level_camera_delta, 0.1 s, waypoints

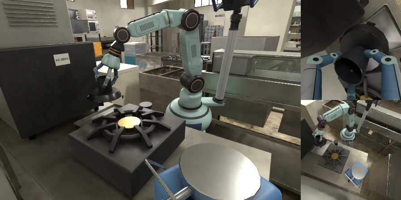R -247 238 815, -44 89 -11, 88 41 -22, 62, tips 0 -33 145, 37 24 146, -34 21 146. Camera 462, -1 39 92, 100 3 0

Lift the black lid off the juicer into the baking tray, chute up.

R500554501500494501486t499507498i471492491m535489485
